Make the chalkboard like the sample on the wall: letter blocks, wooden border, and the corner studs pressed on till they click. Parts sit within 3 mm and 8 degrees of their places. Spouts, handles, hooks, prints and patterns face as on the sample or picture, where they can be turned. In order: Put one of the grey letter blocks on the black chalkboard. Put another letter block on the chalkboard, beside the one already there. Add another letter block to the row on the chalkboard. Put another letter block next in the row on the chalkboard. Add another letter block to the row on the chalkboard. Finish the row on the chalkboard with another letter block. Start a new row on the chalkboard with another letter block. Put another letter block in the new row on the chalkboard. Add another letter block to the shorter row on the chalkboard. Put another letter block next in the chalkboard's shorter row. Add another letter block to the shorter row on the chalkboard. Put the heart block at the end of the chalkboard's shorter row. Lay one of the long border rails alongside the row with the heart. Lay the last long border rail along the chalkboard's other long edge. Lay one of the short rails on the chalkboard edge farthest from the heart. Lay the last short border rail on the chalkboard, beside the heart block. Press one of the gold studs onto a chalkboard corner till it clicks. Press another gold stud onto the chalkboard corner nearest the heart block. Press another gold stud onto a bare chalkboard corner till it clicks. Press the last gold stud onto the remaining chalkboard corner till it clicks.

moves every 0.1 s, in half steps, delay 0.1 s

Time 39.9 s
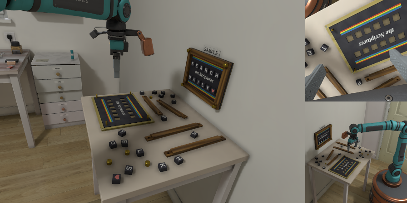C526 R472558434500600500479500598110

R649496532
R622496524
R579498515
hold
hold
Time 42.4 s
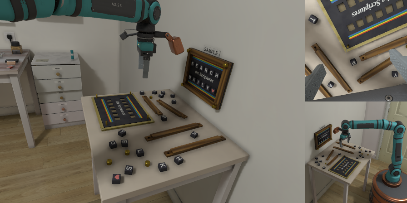C526 R496557439500600500479500598110

hold
E500502
E501517
E504544
E507580
E510613
E512638
E513648
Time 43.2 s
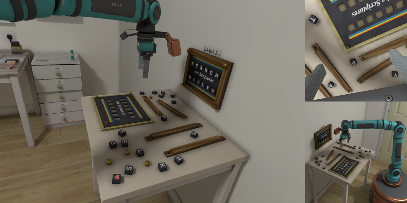C526 R496557439500600500479500598110

E512644
E510625
E508593
E505556
hold
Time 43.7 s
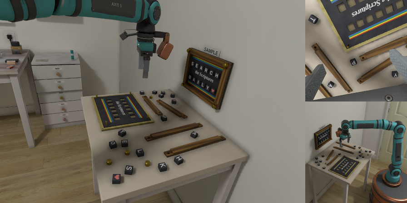C526 R496557439500600500479500598110

hold
hold
hold
hold
hold
R497508475500486500460
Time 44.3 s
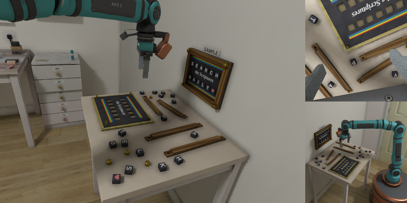C526 R496557439500600500479500598110

R496522450500470500460
R494540415500458500460
R494552391500452500460
R493560377500452500463
R494562372501450498500
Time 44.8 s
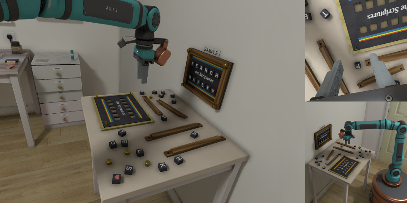C526 R496564427500600500459500591036

R494564370501450498500
R494564370501450498500
R493564370500450500500
R495564370500452500500
R495564370500452500500
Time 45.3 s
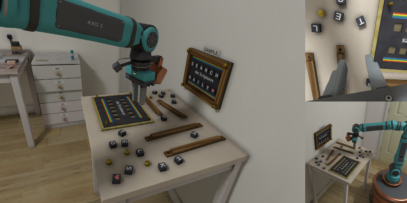C526 R495577402500600500431500573032

R494564371500452500500
R492564369499450498500
R492566370499450498500
R493566370499450498500
R494564372500452500500
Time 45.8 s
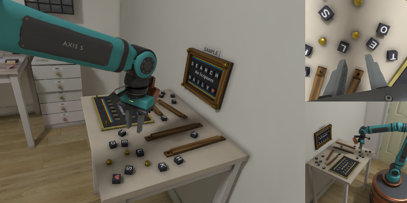C526 R494590377500600501411500546032

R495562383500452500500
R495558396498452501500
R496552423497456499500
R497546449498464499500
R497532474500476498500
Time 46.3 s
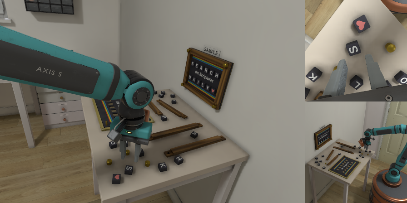C526 R493601358500600501402500519032

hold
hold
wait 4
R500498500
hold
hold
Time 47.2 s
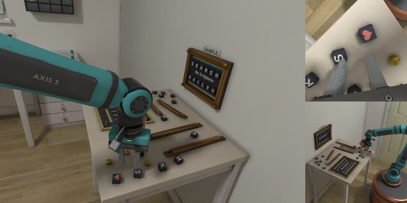C526 R493605355500600500400500509032

R527498490500496500500
R548498480500492500500
R550500480
R533500486
R512498493
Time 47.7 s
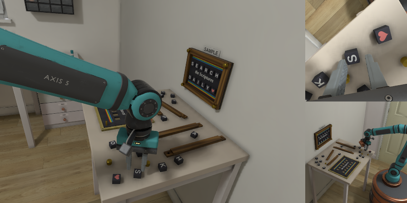C526 R500605353500600501400500505032

hold
hold
hold
R498512498498498500500
R498524498
R498528498
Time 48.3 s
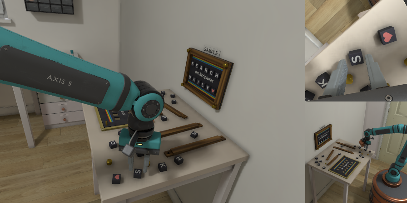C526 R500605352500600500400500505032

R498520500
hold
hold
hold
R500498498500500500468
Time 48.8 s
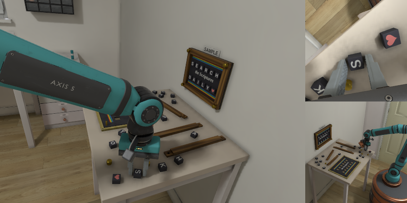C526 R500609352500600500400500504032

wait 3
R498498500
hold
hold
R498474500
R496452506500498500500
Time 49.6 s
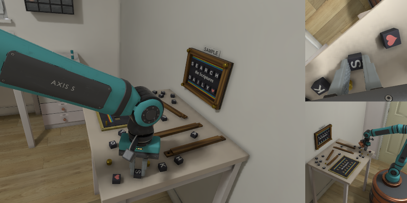C526 R500609352500600499400500504022

R489436534502494500500
R481438569500490500500
R473456605500488500500
R468472631500486500500
R464486644502486500500
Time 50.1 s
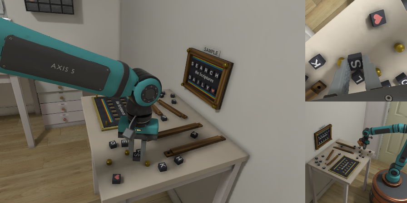C526 R498599362500600499400500499022

R462492649502486502500
R461496651502486502500
R462498652502486502500
R461500652502486500500
R460500651502486500500
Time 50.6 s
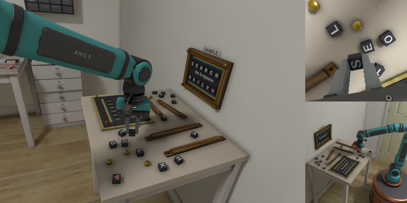C526 R491598391500600499401500490022

R461498651502486500500
R462498650502486500500
R461498652502486500500
R462500652502486500500
R461500651502484500500
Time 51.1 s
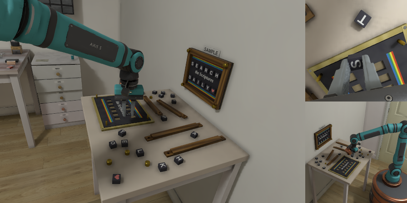C526 R484598421500600499402500481022

R463500650502484500500
R462498649502486500500
R462498649502486500500
R463498652502486501500
R463498650502486501500
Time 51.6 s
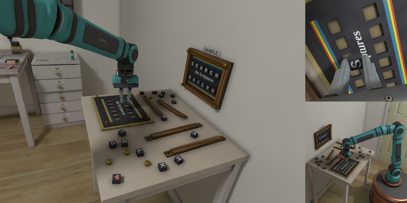C526 R477598450500600500404500471022

R465502638502486501500
R468508620502486501500
R477520587500486500500
R485528556
R491526527500492500500
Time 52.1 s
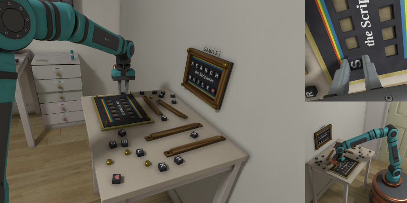C526 R471600474500600500407500462022

R496514509502496501500
hold
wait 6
R497496497
hold
hold
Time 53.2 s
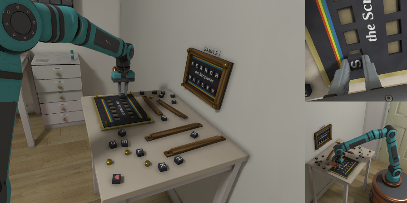C526 R471603476500600500408500460022

R499508497
R498520499
R498532499
R498536499
R499526497
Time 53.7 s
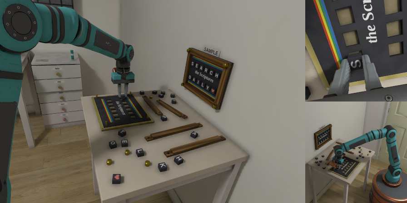C526 R470606476500600500408500460022

R499514497
hold
hold
R499502497
R499496497500500500510
R499494497
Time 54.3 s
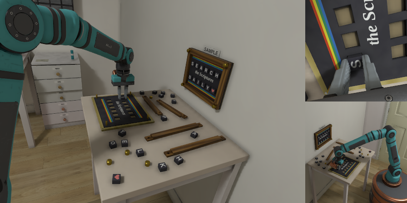C526 R470608476500600500408500460022

hold
hold
R497490497
R497474497
R500456491
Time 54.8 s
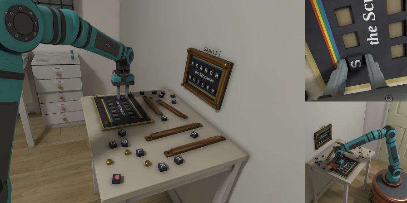C526 R470608476500600500408500460032

R505452463500502500500
R512460429500506500500
R517472392500508500500
R521480365500508500500
R522488351500508500500
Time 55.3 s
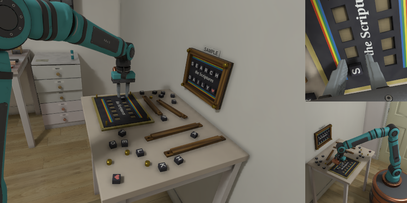C526 R472601466500600500407500462032

R523494345500508500500
R523496346500510500500
R524496345498510499500
R524496345498508499500
R526498346498508499500
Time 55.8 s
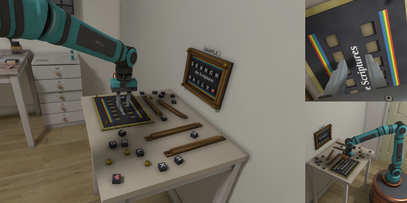C526 R477600436499600500405500468032

R524498346500508500500
R524498346500508500500
R525498344501510498500
R525498347499508498500
R522504358498508499500
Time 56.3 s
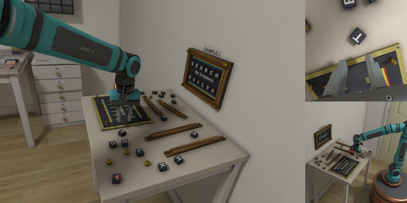C526 R482600407499600501404500473032

R519510375498508499500
R514522408498508499500
R509530440
R503526468498504500500
hold
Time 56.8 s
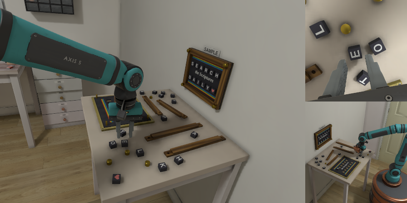C526 R485603387500600500402500478032

hold
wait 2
R500512500
R498526500
R498528500
R498520500
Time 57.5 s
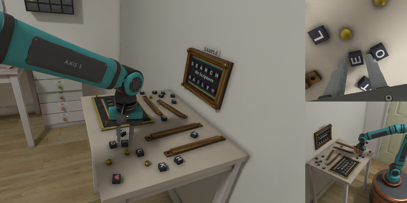C526 R486606386500600500402500479032

hold
hold
R498500500
R498500500500500500468
hold
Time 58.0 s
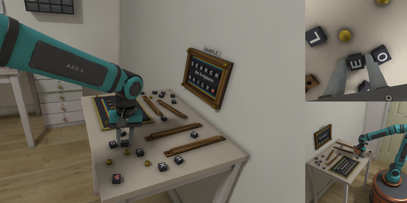C526 R486609386500600500402500479032

R498498498
hold
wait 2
R500474500
R499450506
R495436532500498498500
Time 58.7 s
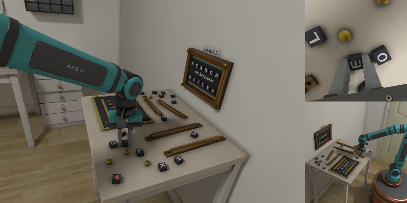C526 R486609386500600500402499479022

R489438561500494498500
R485454597500492500500
R483470619500492500500
R481484631502492500500
R480494637502492500500
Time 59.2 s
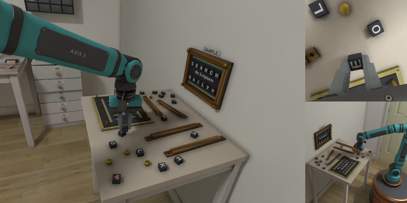C526 R484599398500600499403500476022

R479496637502492501500
R479498637502492501500
R477498637502492501500
R478498637502492501500
R478498638502490501500
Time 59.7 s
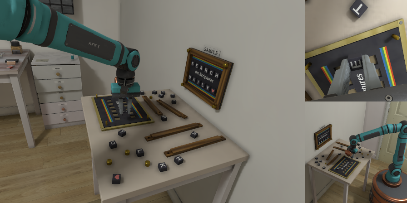C526 R480598425500600500404500470022

R479498638500490500500
R479498637500492500500
R480498635502492501500
R482502625502492501500
R483506609502492501500
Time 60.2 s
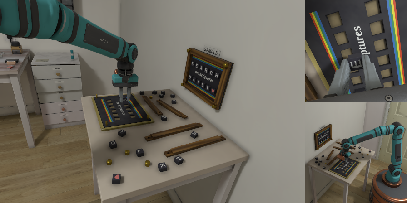C526 R476598452500600499406500465022

R486520580502492501500
R491528550
R496526524
R498514510501498498500
hold
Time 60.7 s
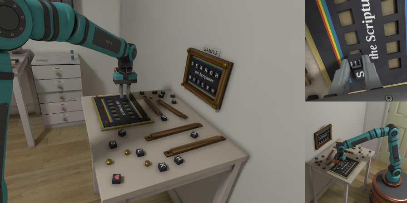C526 R474602468500600500408500461022

R498500499
hold
hold
hold
R499508497
R499520497
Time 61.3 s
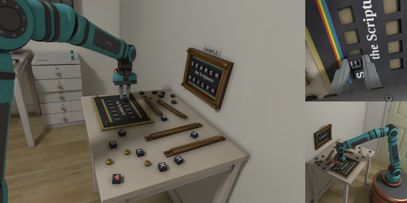C526 R474603468501600500408500460022

R499532497
R498536499
R498526499
hold
hold
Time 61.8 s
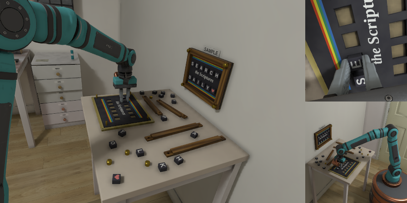C526 R474608468500600500408500460022

hold
R499502497
R499496497500500500510
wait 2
R499492497
R499490497
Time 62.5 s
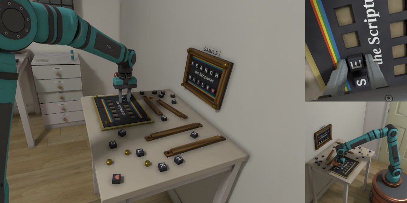C526 R474608468500600500408500460032

R499474497
R505456493
R527450477502494501500
R553458458502490501500
R585472435500486500500
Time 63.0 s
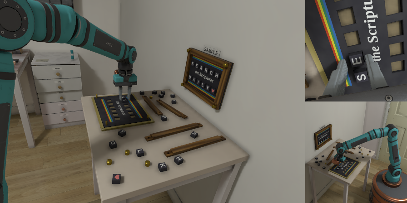C526 R475604467500600500408500460032

R605482421500484500500
R616488412500484500500
R619492408500484500500
R618496407500484500500
R619498407498484499500
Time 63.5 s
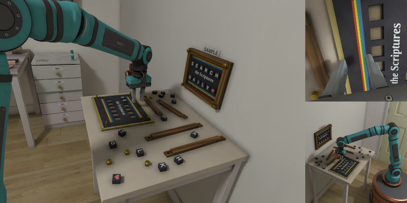C526 R494600453499600501413500451032

R621498407499482497500
R621496406499482497500
R622496406499482497500
R621496407498484499500
R620498407498484499500
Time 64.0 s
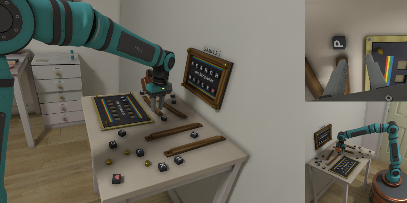C526 R518600436500600501419500441032

R619498407500484500500
R621498407500484500500
R620498407500484500500
R611504414498484499500
R596512425499484499500
